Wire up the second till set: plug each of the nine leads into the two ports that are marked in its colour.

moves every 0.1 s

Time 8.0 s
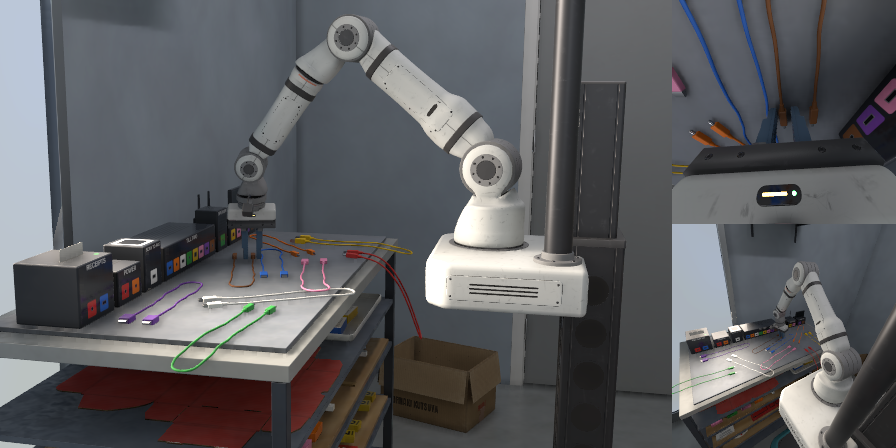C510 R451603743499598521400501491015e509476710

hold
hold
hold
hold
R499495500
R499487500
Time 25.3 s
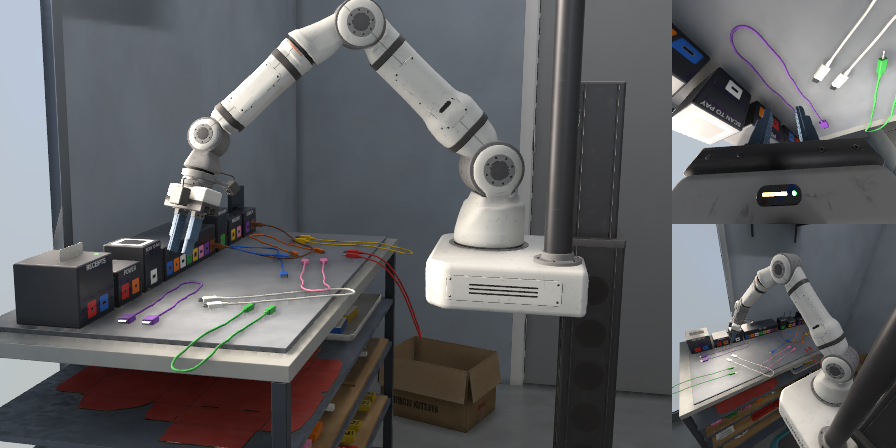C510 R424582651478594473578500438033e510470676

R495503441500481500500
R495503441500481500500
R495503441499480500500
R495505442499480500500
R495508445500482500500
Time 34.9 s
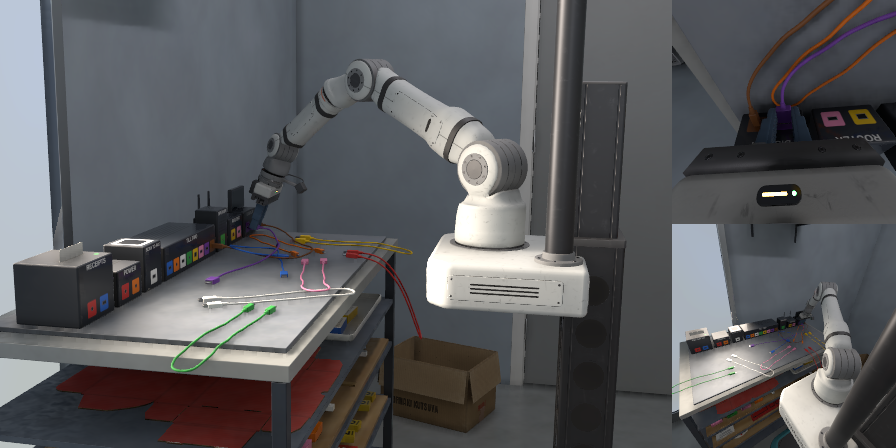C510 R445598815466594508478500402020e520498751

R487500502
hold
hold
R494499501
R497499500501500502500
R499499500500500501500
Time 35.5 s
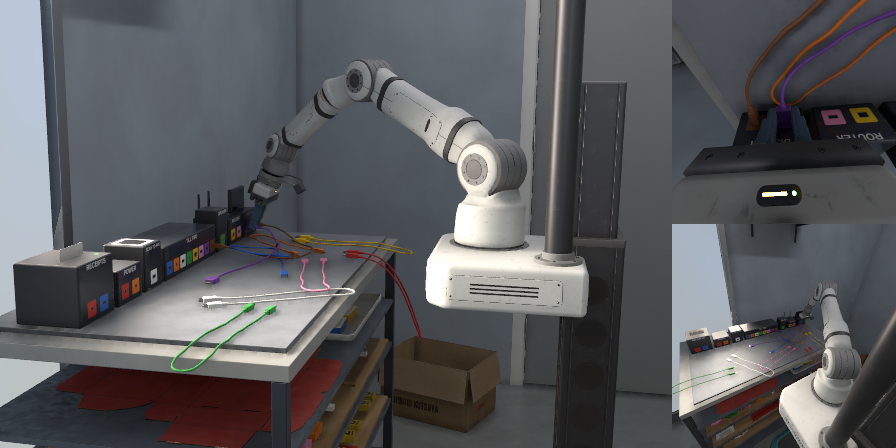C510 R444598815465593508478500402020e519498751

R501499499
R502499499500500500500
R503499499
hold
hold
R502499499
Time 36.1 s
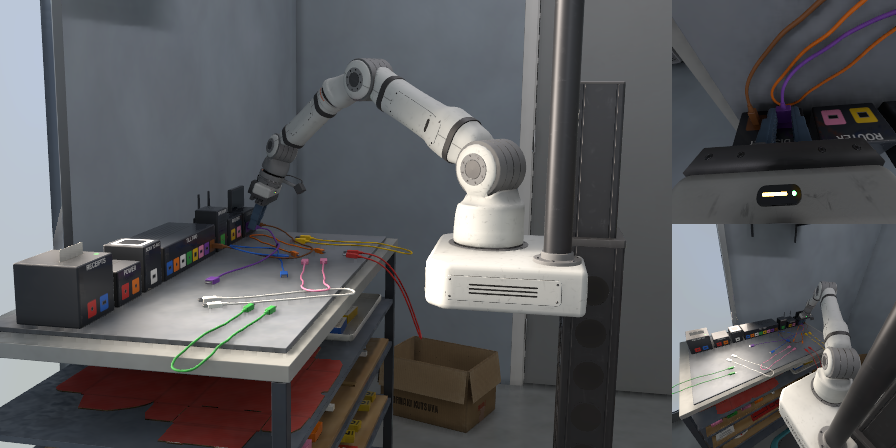C510 R444598815465593508478500402020e520497751

R501499499500500499510
R500499500500500499507
hold
hold
hold
hold
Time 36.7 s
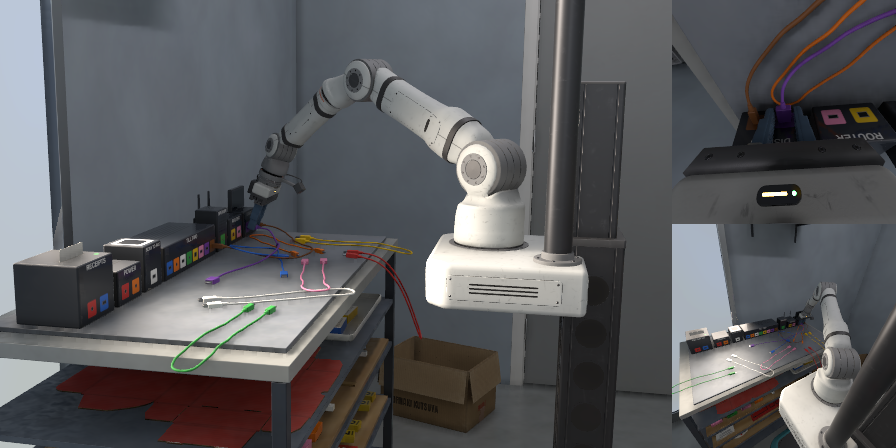C510 R444598815466594508478501402027e519497751

R502493499
R503484499
R505469499
R506458496500499500500
R505454485500495500500
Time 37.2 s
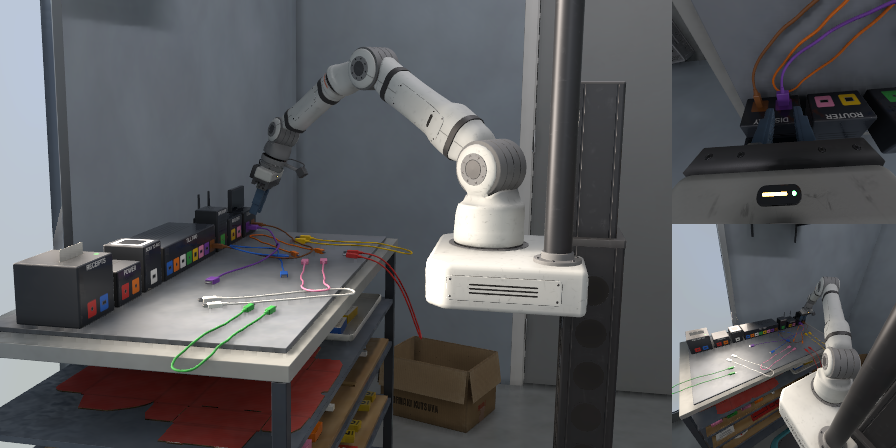C510 R446585814466594508479501402027e522491748

R503460470500490500506
R499476453500484500500
R496491443500481500500
R495500438499479499500
R494500438499479499500
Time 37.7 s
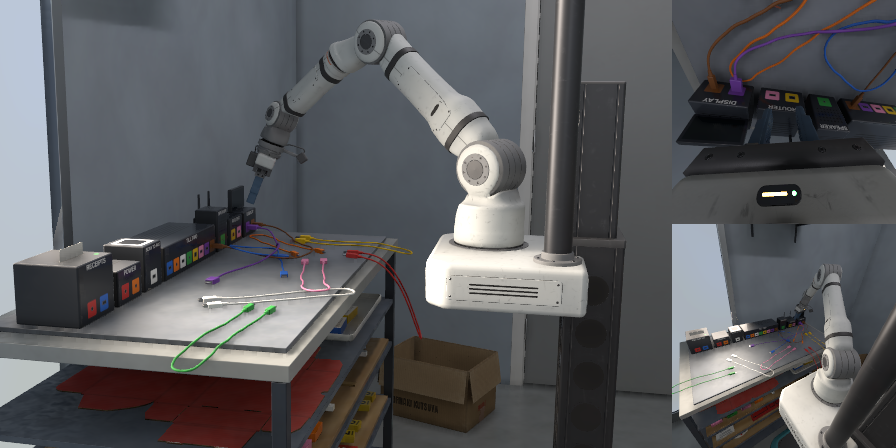C510 R445576789465594498508500400033e525476737

R494500438500479500500
R495500438500479500500
R495500437500479500500
R495500438499479499500
R495499438500479499500
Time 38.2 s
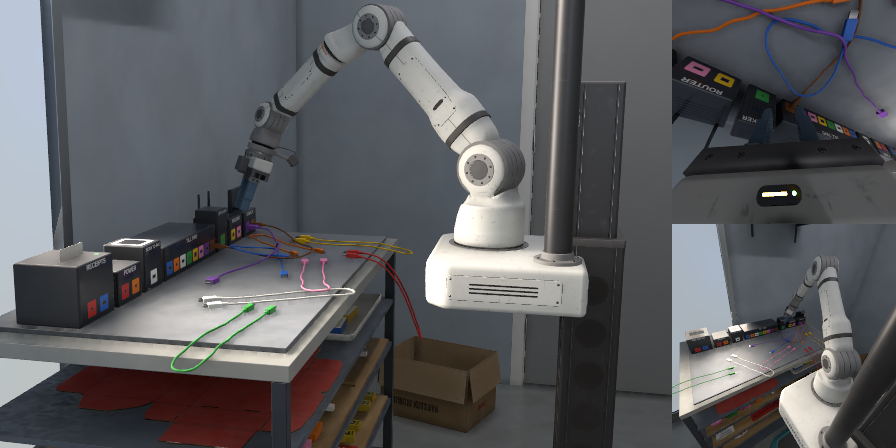C510 R442576757469594485543500410033e524469724

R495500438500479500500
R495499438500479500500
R495500438499479500500
R495500438499479500500
R495500438500479500500
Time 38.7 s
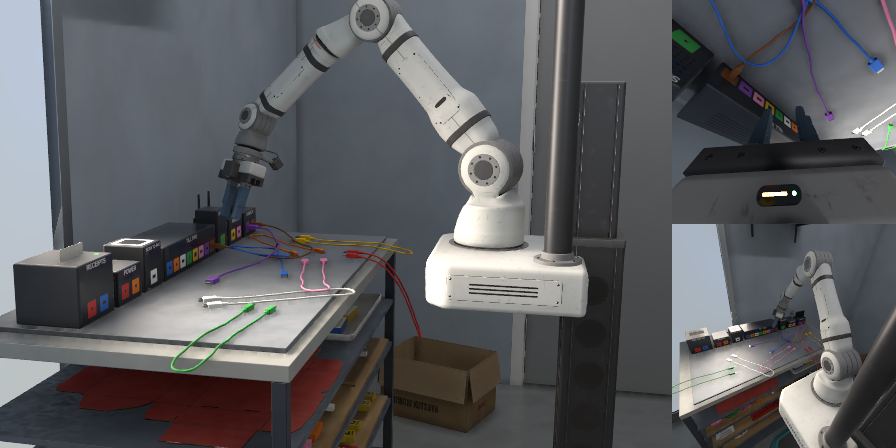C510 R439576726476594475573501431033e522465712

R496500437500479499500
R495499438500479500500
R495500438500479500500
R495502439500479500500
R495512443499481500500
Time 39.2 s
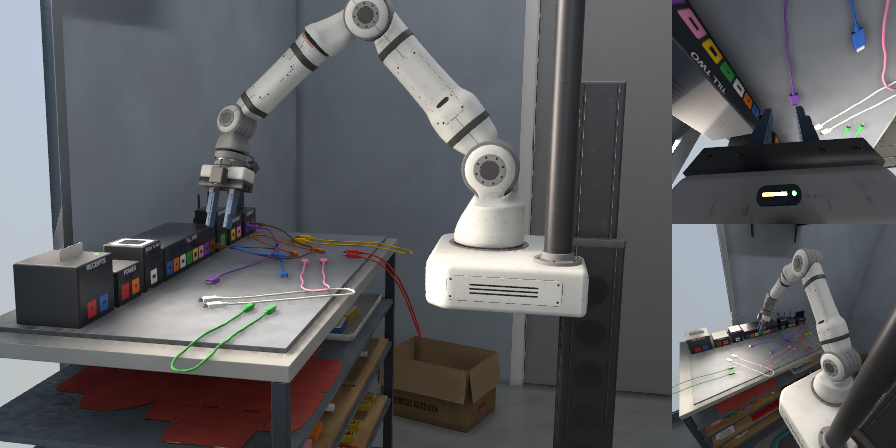C510 R437577695487594469592501462033e518465699

R496524452499484500500
R498534470500490500500
R499534487500495500500
R500526497
R500516500
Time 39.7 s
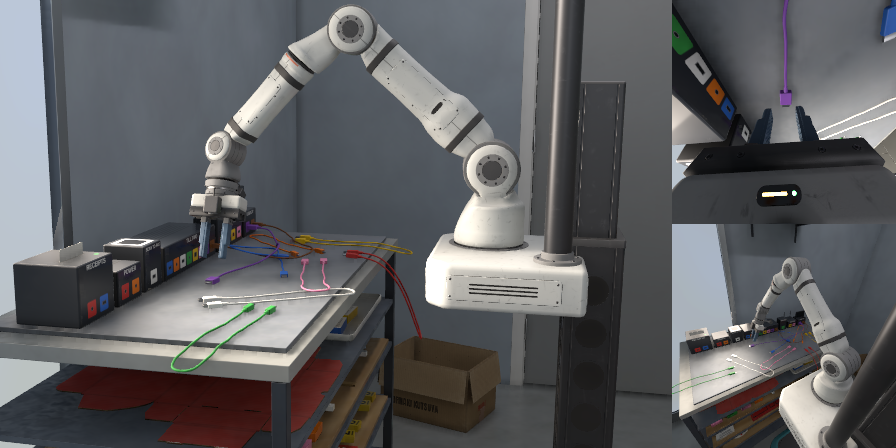C510 R436591685491594467597500474033e509472694

R501507500
R500503500
hold
hold
hold
hold
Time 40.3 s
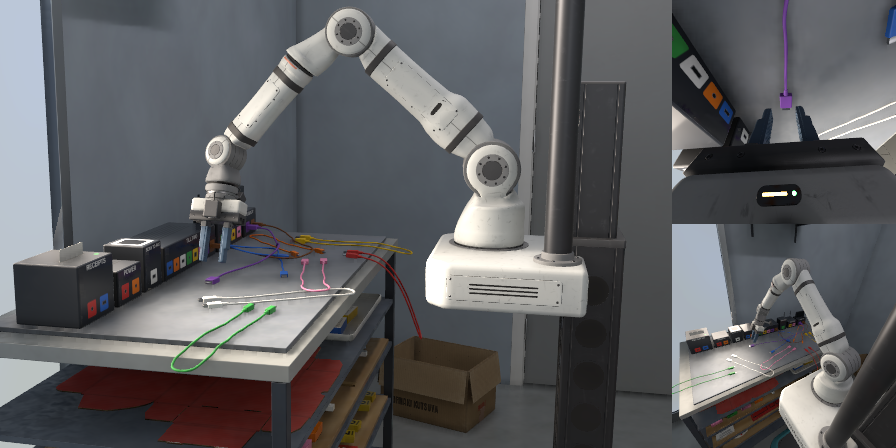C510 R436593685491594467597500474033e508473695

R501504497500503500500
R501510495500506500500
R501519494500506500500
R500524496500504500500
R501522498
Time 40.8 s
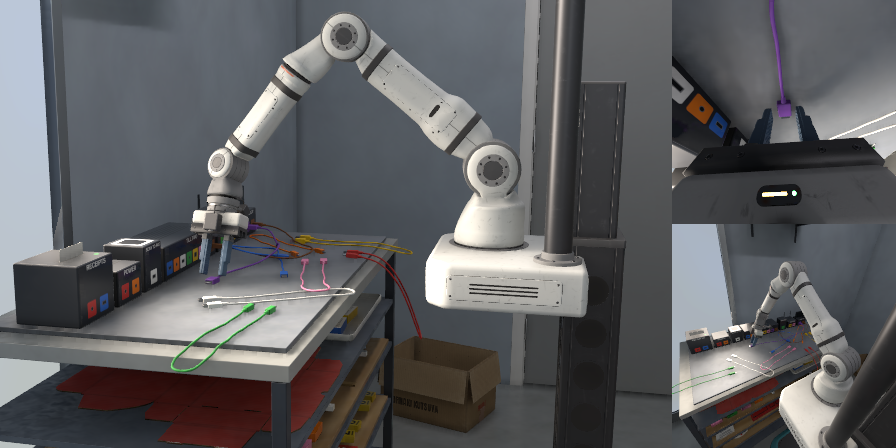C510 R436601682489594468594500467033e505476694

R501514500
R501506500
R500502500
hold
R500502500500500500467
hold
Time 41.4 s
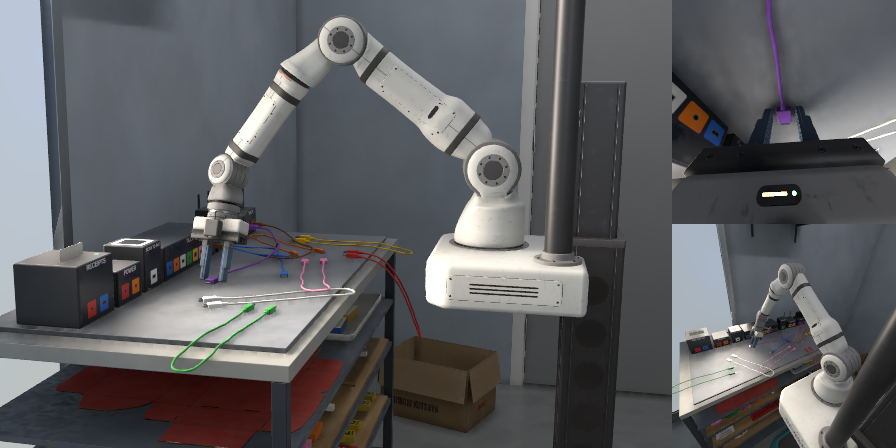C510 R436603682489594468594500467029e504478694

hold
hold
hold
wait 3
R498496501
R498488501
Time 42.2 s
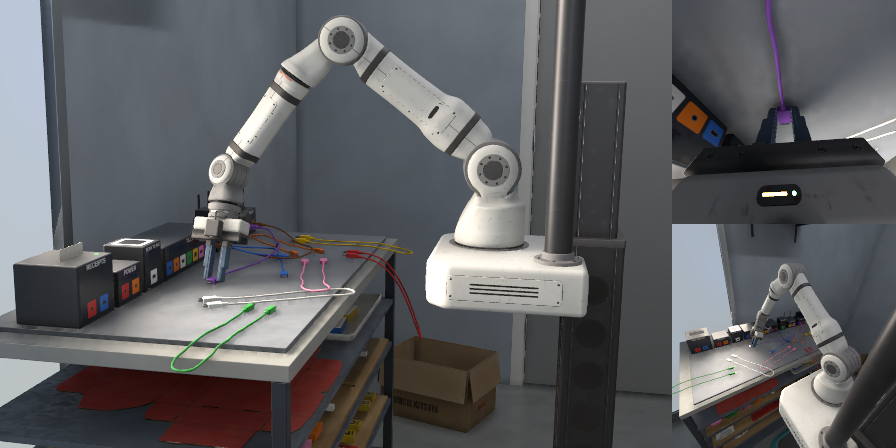C510 R436602683489594468594500467020e504477694

R499473500
R501460500
R501450501500501500500
R501448504500504500500
R503458518500514500500
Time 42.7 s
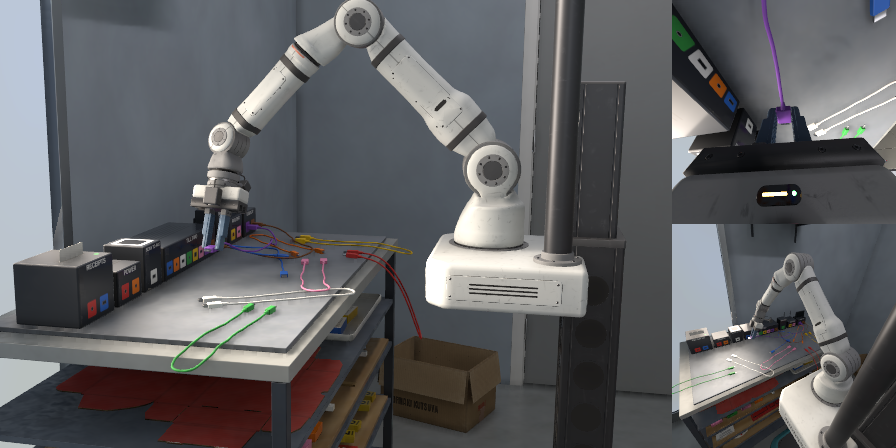C510 R436583683487594468594501465020e514467693

R506474532500524500500
R508489542499532500500
R508496545499534500500
R508500545500535500500
R508500545500535500500
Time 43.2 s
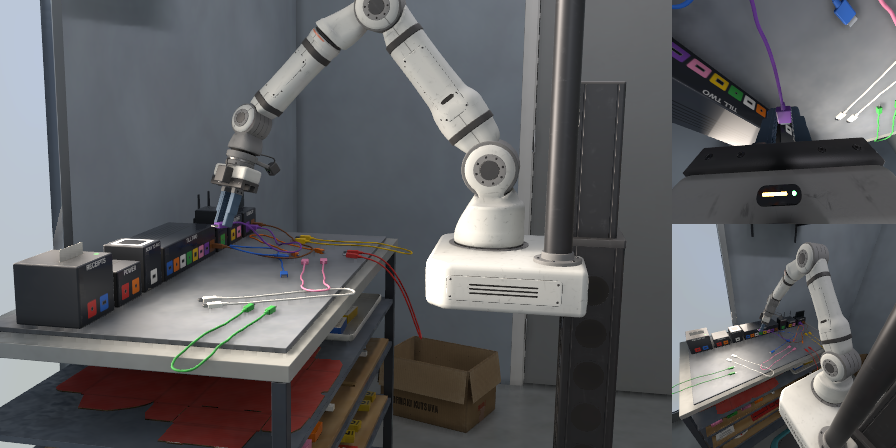C510 R440576702473594478564500423020e524460699

R508500545500535500500
R508500545500534500500
R508500545500534500500
R507501545500534500500
R504508544500534500500
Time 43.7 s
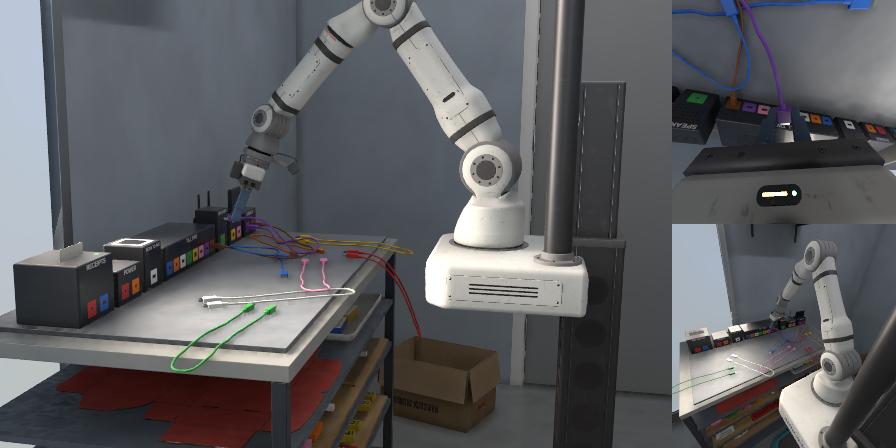C510 R443576725465594496510500400020e528458704

R499519541500531500500
R489533530501521500500
R482542518501510500500
R481540508
R485531503500501501500
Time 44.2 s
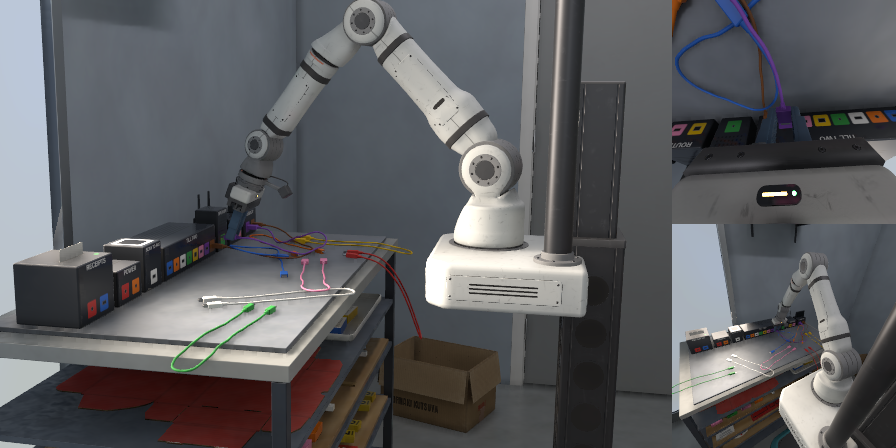C510 R438592738466594508479500402020e517468710

R491519501
R495511500
R497504501
R499502500
hold
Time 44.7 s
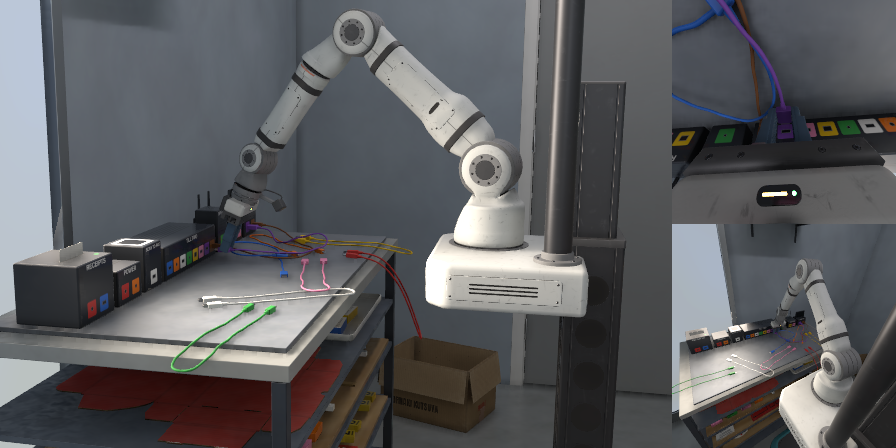C510 R435598739465593508478500402020e513473712

hold
hold
R496500501
R492500502
R489500503
R489500503
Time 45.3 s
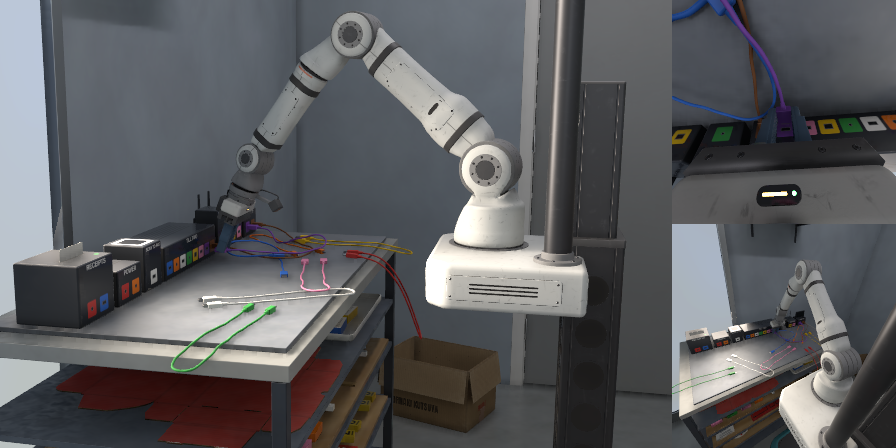C510 R433598739465593508478500402020e512474712

R490500503
R489500502
R489499502500500501500
R489500502500500501500
R487501503501500503500
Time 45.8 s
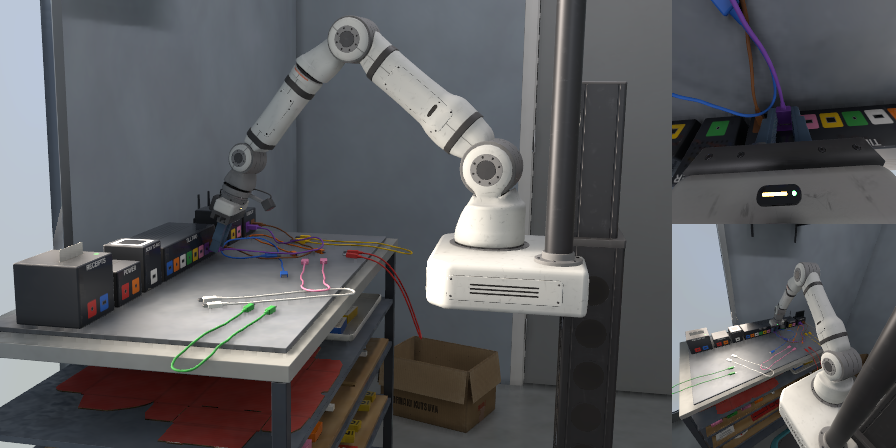C510 R429598740466594508478500402020e509477712

R486501503
hold
hold
R493500502
R496500501500500501500
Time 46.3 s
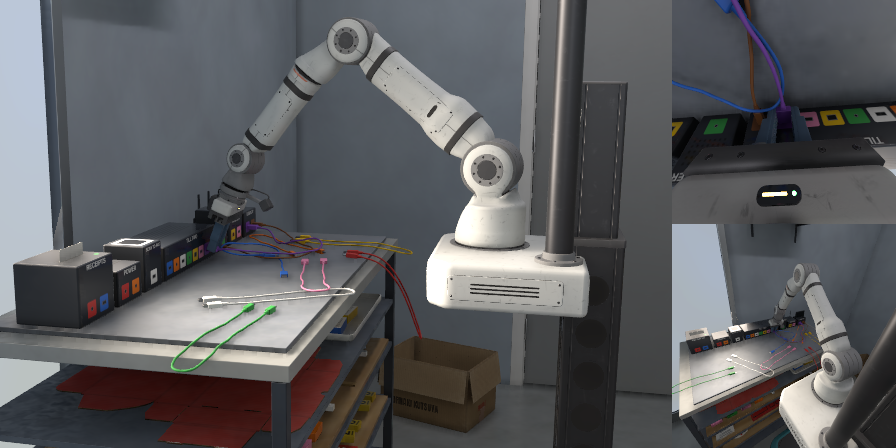C510 R428598741465593508478500402020e509477712

R499500500
R501500500
R502500500500500500500
R503500500
hold
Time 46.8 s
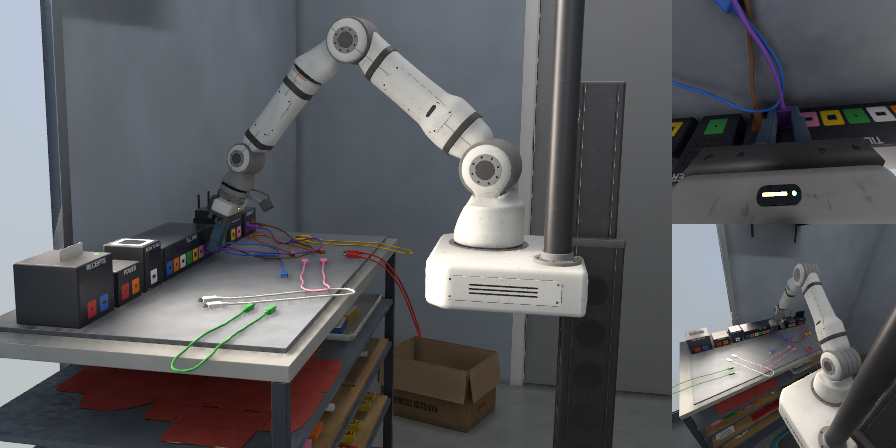C510 R428598741465593508478500402020e509476712

hold
R502500500
R500500500500500499510
R500500500500500499507
hold
hold
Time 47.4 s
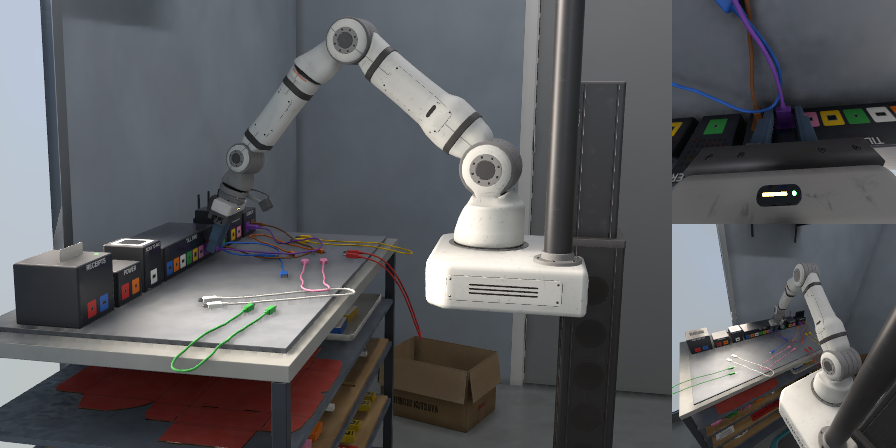C510 R428598741466594508478500402028e509477712

hold
hold
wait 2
R501493500
R502485500
R504470499
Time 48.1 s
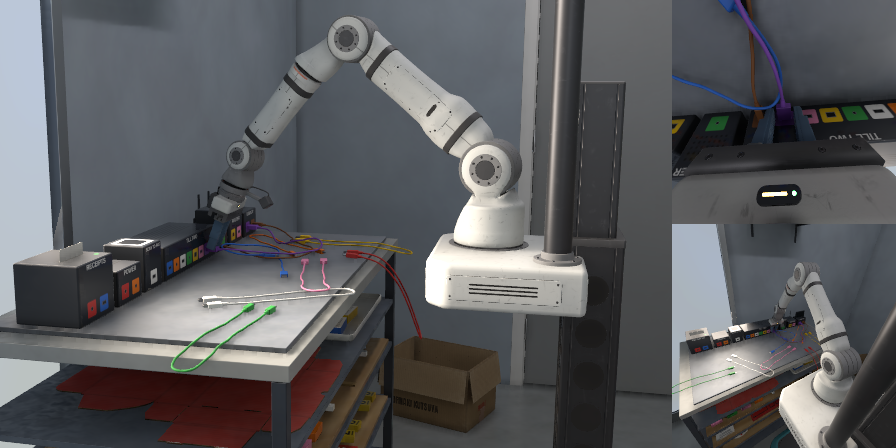C510 R428595741466594508478500402027e510475712

R507459496500499500500
R508455486500497500500
R509461473500495499503
R507477456500492499500
R506494445500490498500
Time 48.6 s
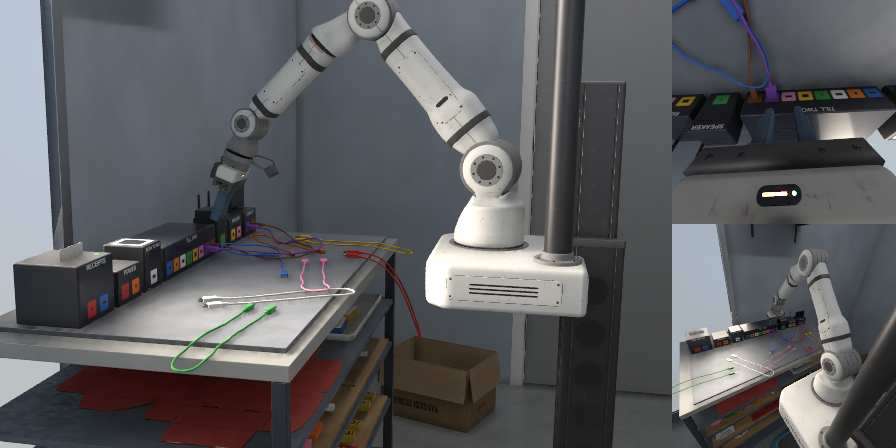C510 R432577731465594506484501401030e521464704

R506504439499489498500
R506506439499488498500
R506505439500488499500
R506504439500488499500
R506505439500489498500
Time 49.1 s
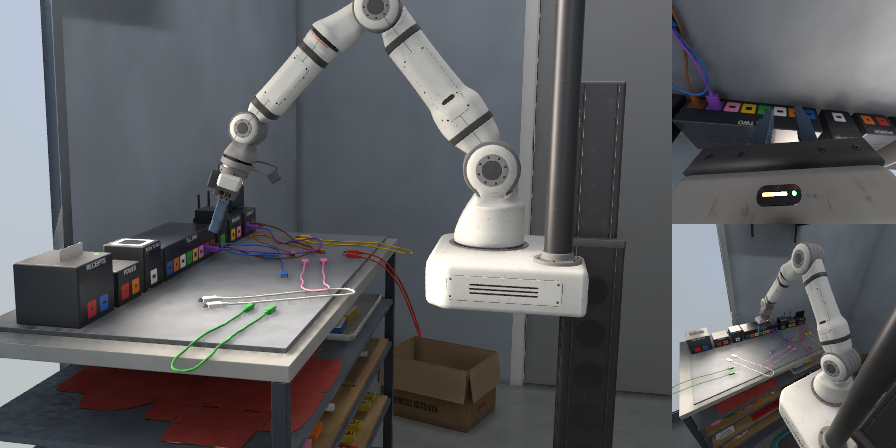C510 R434579700467595499504501400030e521461692

R506505439500489498500
R506505439500489498500
R506504439499488499500
R507504439499488499500
R507505439500488498500
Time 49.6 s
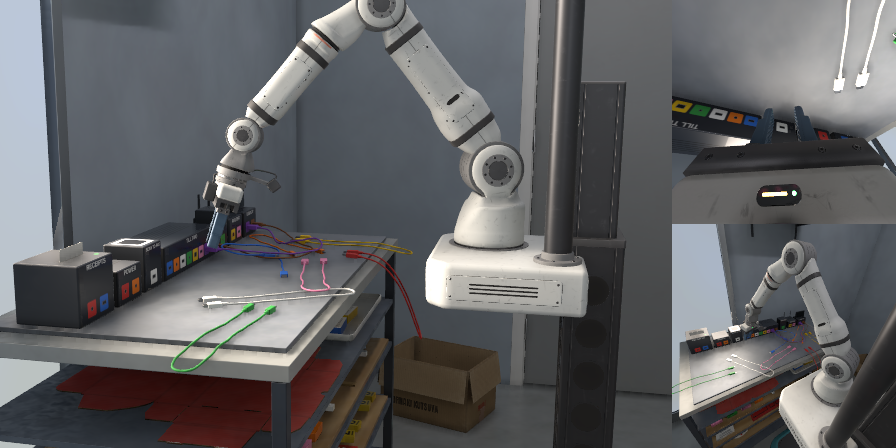C510 R437582670471595493524500403030e521461679

R506506439500489498500
R505508442500489498500
R505515455500492499500
R503522470500494500500
R502522486
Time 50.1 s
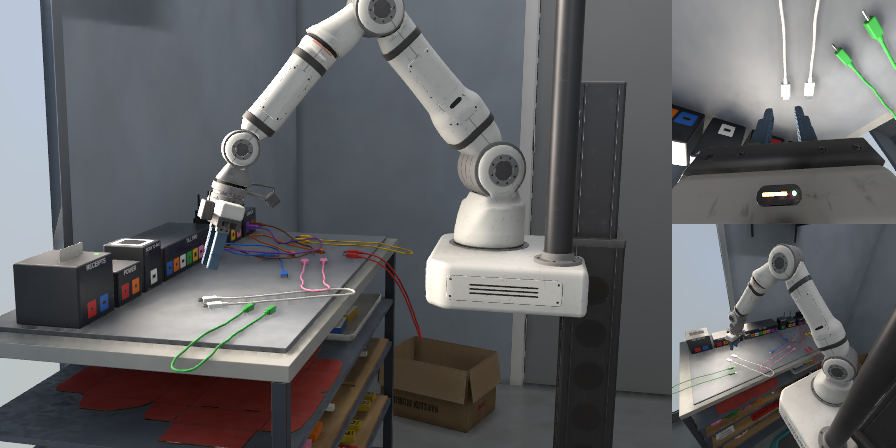C510 R440588645474596490539501408030e518465668

R500515496
R500507500
R500504500
R500502500
hold
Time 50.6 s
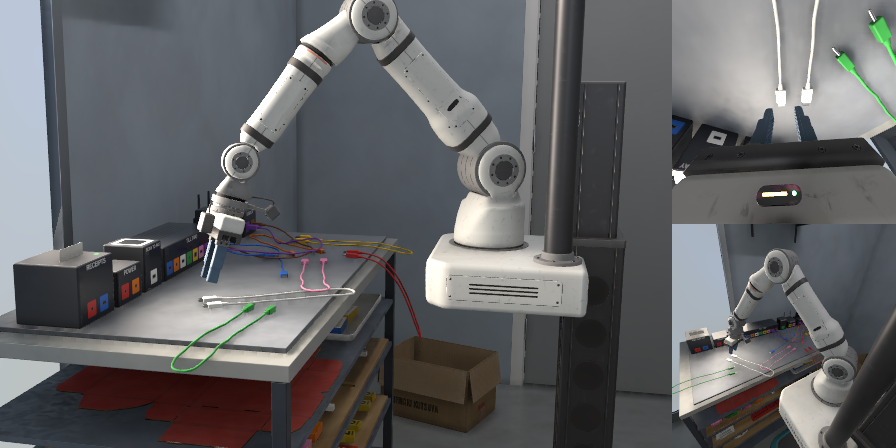C510 R440593644474596489540500408030e515467667

hold
hold
R501505502500502500500
R502511503500504500500
R503520504500505500500
R502524503500505500500
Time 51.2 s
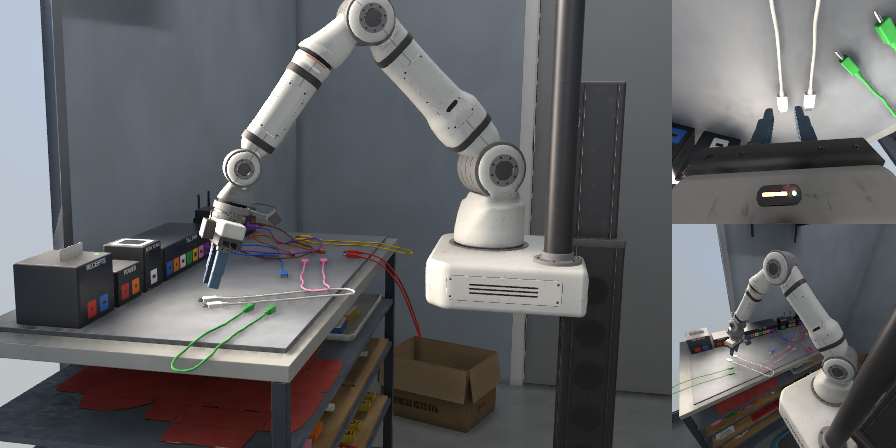C510 R441597645474596490536500407030e513469666

R501521502
R500514501
R500506500
hold
R500502500500500500470
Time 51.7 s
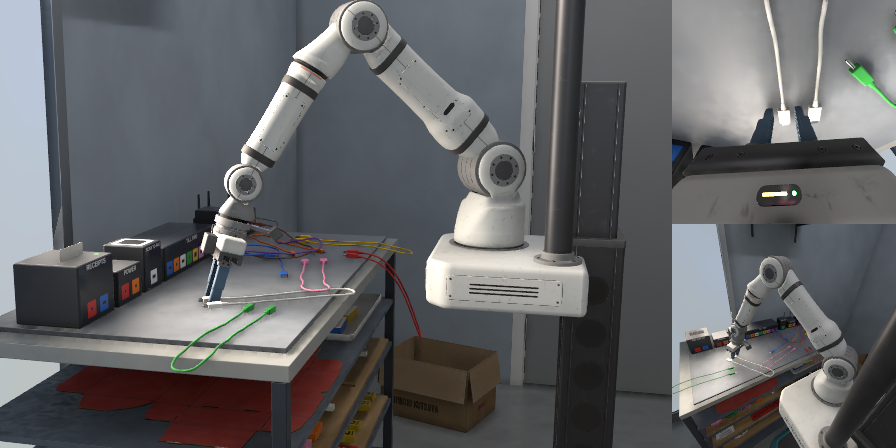C510 R441603645474596491533500406030e510472665

hold
hold
hold
hold
hold
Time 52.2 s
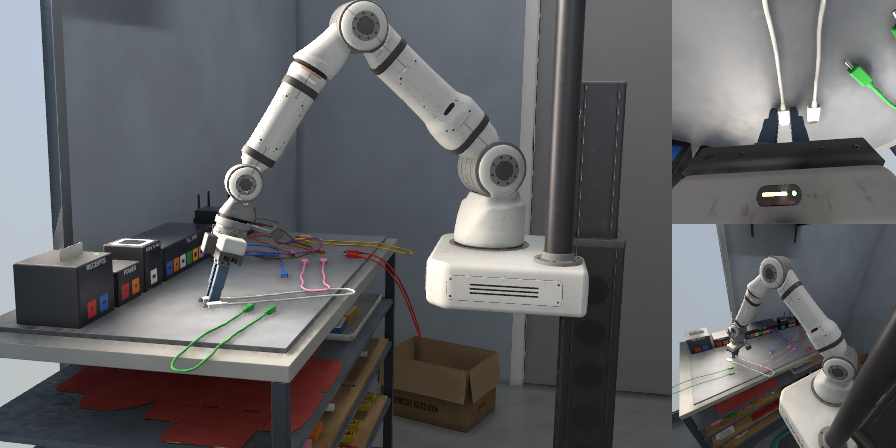C510 R441603645474596491533500406016e510472665

hold
hold
R500495502
R500487502
R499471502
R500461506500502500500
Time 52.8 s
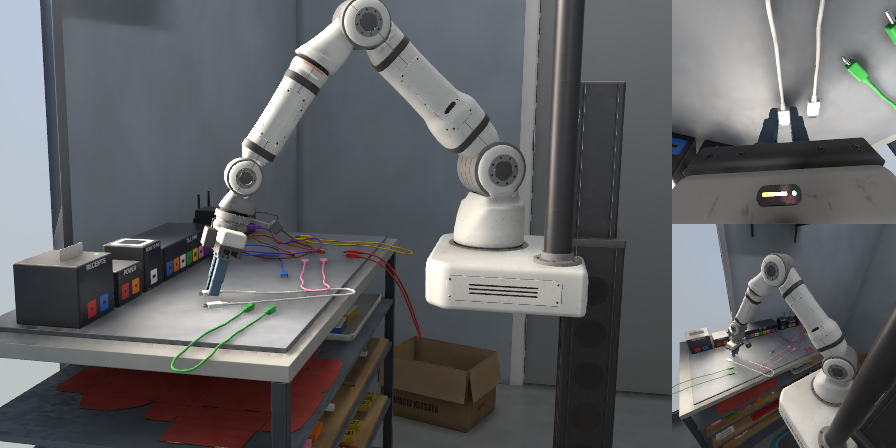C510 R441598646474596491533500406016e513469666

R499462522500507500500
R498473541500512500500
R497487554500515500500
R497495559500517501500
R497499560500517501500
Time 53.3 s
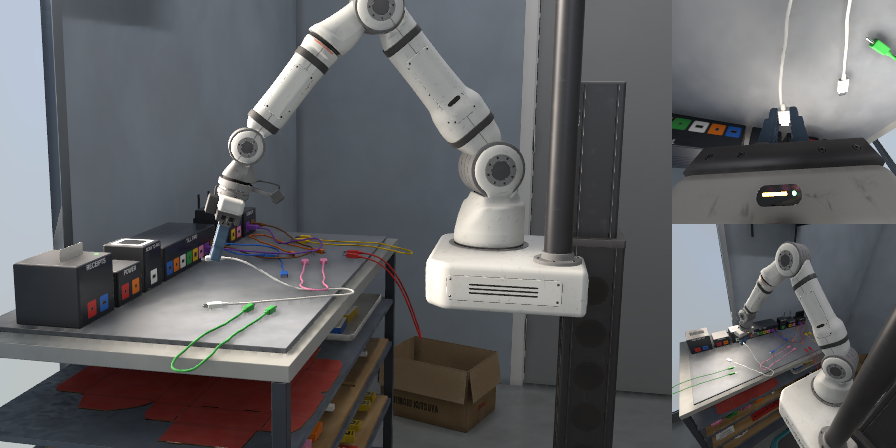C510 R440586665472596496514500401016e520462676

R497500561500517501500
R497500561500517501500
R495502560501517501500
R489510554501515501500
R481519546501512501500
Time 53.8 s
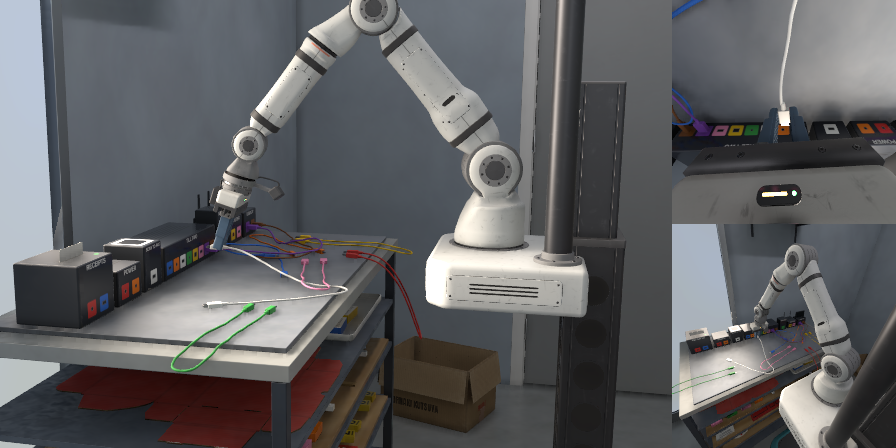C510 R437588695470595504485500401016e518463688

R477524531500508500500
R479523516
R485517505
R491510502501500501500
R496504501
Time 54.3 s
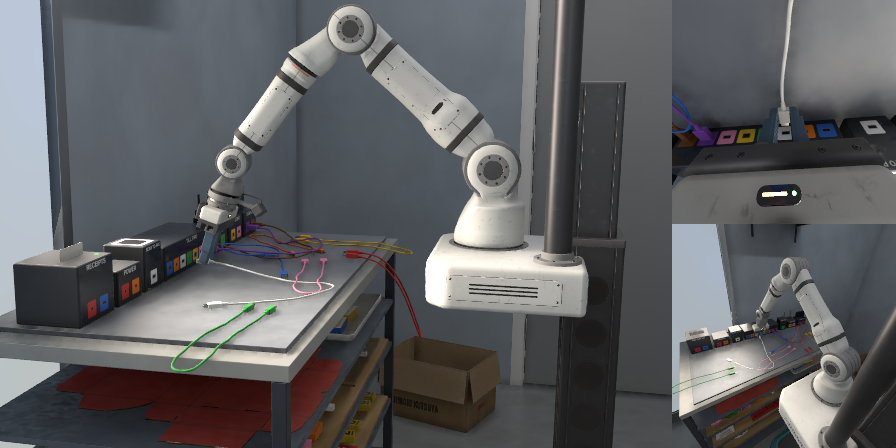C510 R429597704471595507478500402016e508472693

R498501500
hold
hold
R500500500
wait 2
R496500501
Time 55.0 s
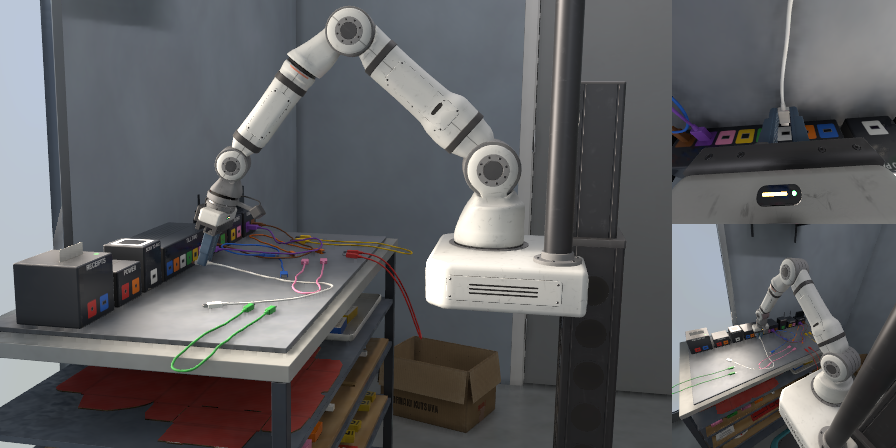C510 R428598704470595507478501402016e508473693

R493500502
R490500503
R489500503
R489499503
R489499503
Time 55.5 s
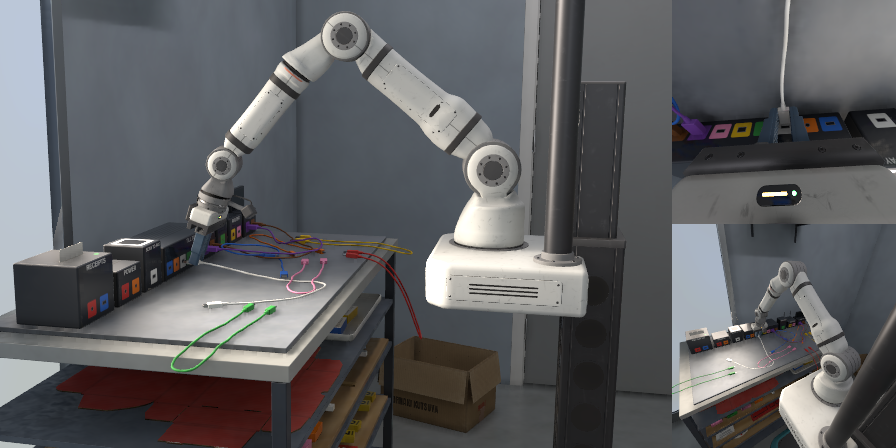C510 R423598705470595507478501402016e505475693

R490500503500500501500
R489500503500500502500
R487500503500500503500
R486500503501500503500
R488500503501500503500
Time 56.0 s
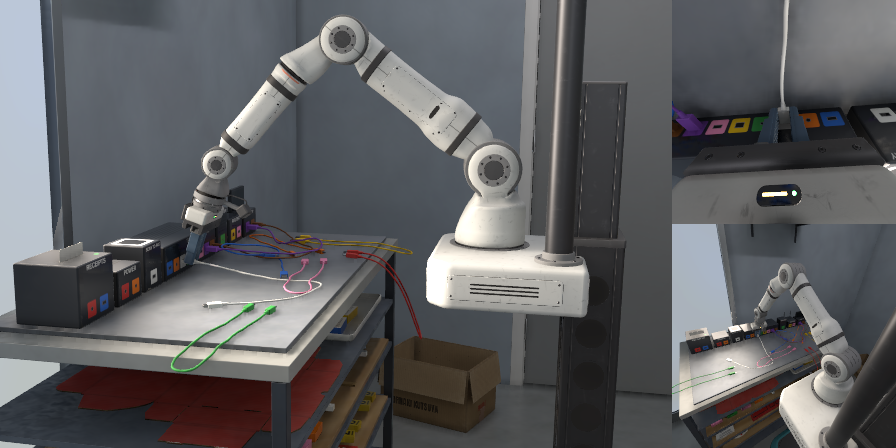C510 R420598706470595507478501402016e504477694

R490500502
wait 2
R493500501
R496500501500500502500
R498500500500500501500
R501500500
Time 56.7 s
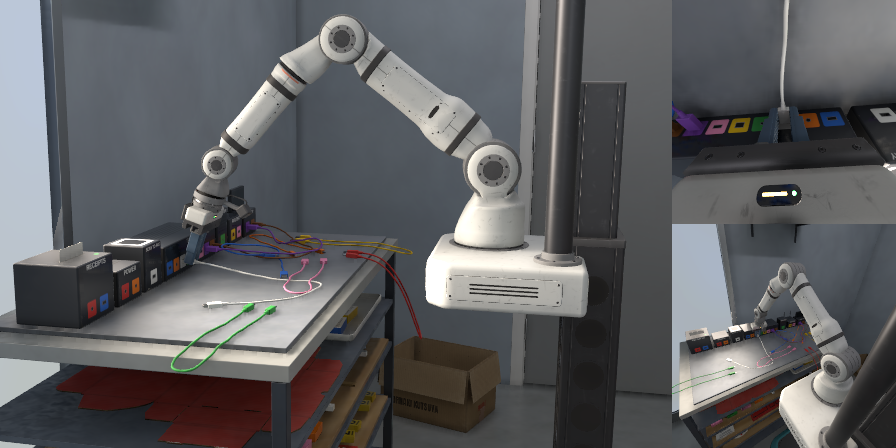C510 R420598706470595507478500402016e504477694

R502500499500500500500
R503500499
hold
hold
R501500500
R500500500500500499510
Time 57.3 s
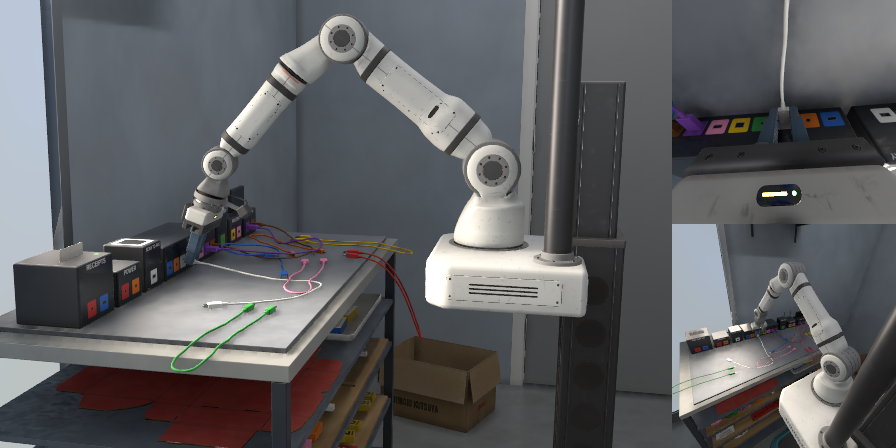C510 R420598706470595507478500402016e504477694

R500500500500500499507
hold
hold
hold
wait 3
R501493500
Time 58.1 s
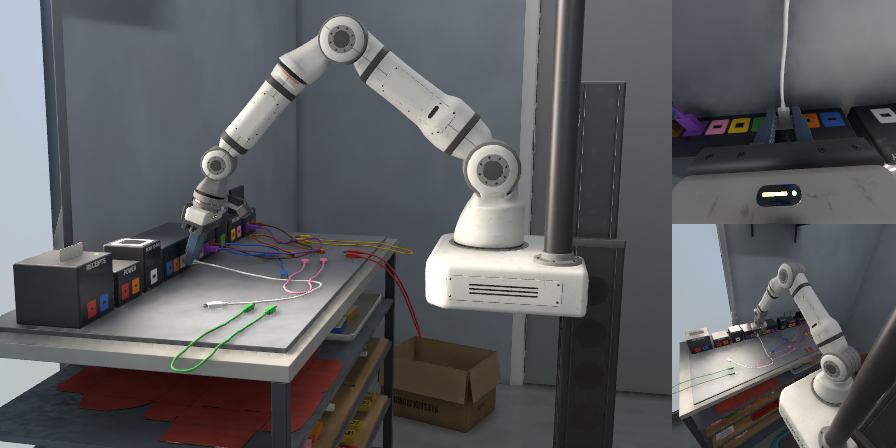C510 R420598706471595507478501402023e504477694

R502484499
R504469499
R507459496
R511456486500496500500
R514462472500492500506
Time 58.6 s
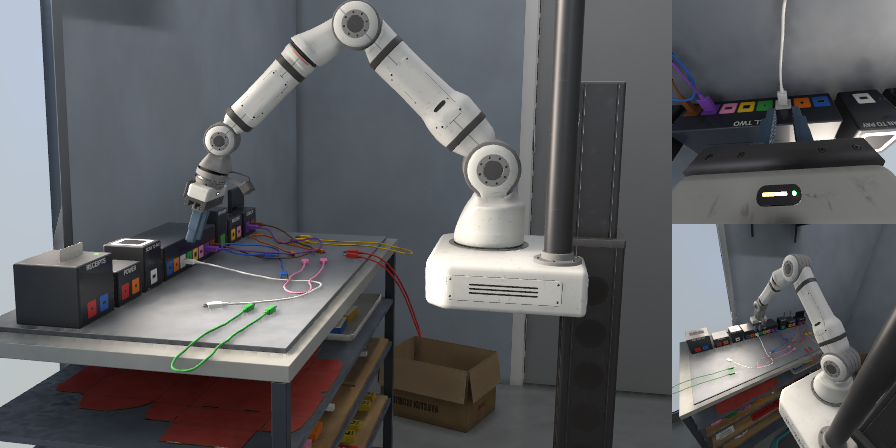C510 R423583704470595507480501402023e512468692

R516479456500488499500
R517496446500486499500
R518507441500485499500
R517507441499484499500
R518506441499484499500
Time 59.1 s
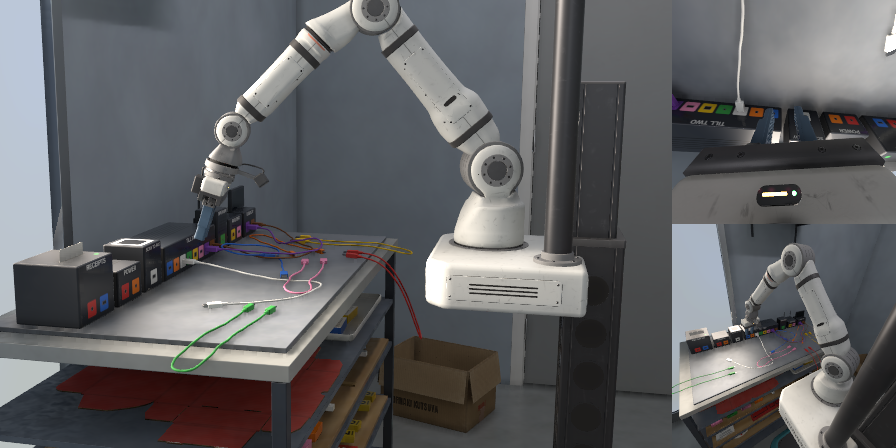C510 R431579678471596500503501400029e519462681

R517506441500484499500
R518506440500484499500
R518506440500484499500
R518507441500484499500
R517510444500484499500
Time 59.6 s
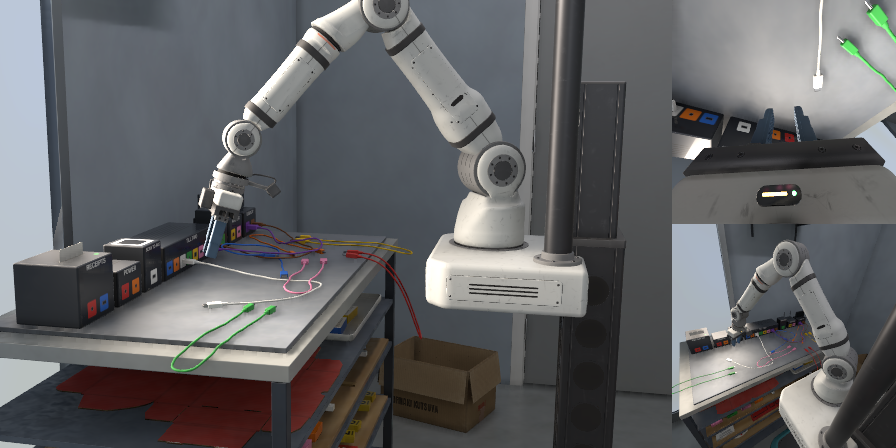C510 R440583648473596492531501405029e521462669

R513517456499488499500
R509523470499492500500
R504522486
R501515494500498500500
R500508499
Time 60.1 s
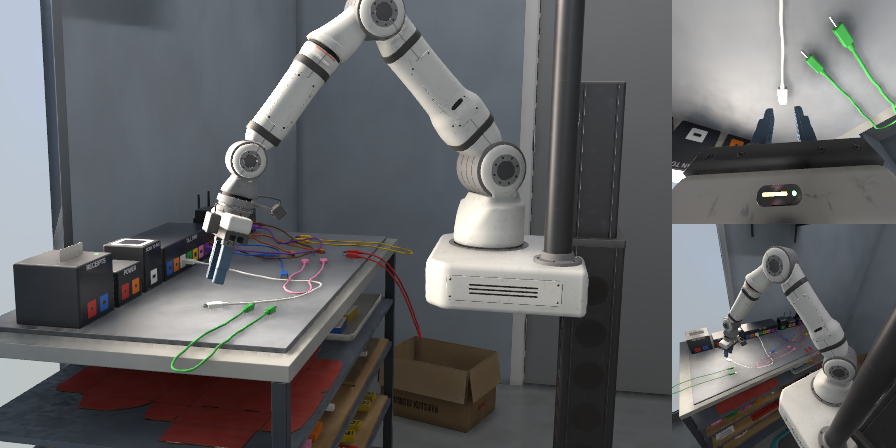C510 R444592634475596489543501410029e518466662

R500504500
hold
hold
hold
R501505501500503500500
R502511502500505500500
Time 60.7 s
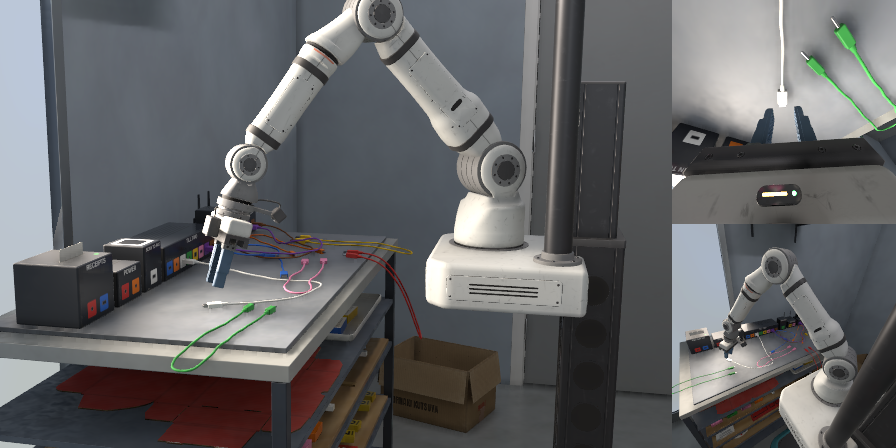C510 R444593635475596489542500409029e517467662

R503520503500506500500
R502524503500505500500
R501521502
R500514500
R500506500
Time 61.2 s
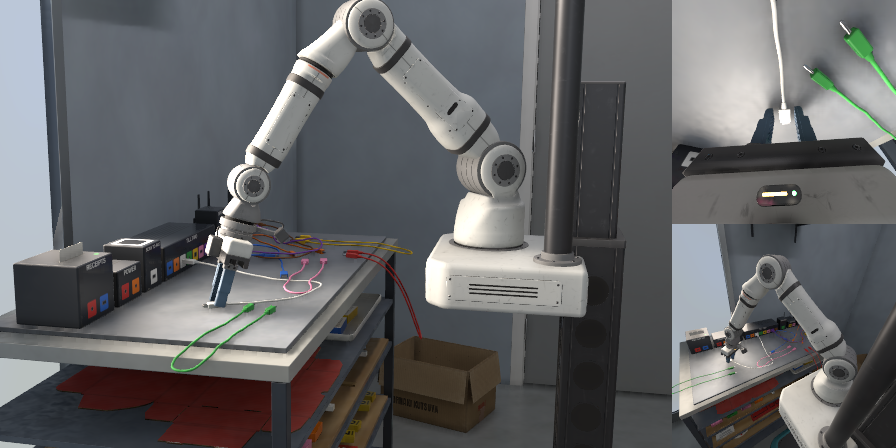C510 R445603635474596491536500407029e513472660

hold
hold
hold
R500502500500501500471
hold
R500502500500500500500
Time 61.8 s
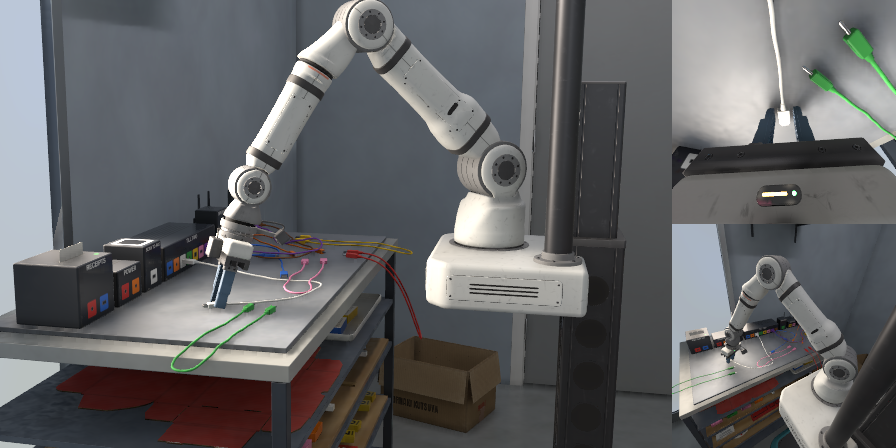C510 R445603635474596490535500406021e512472660

hold
hold
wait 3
R500495501
R499486501
R499470502500501500500
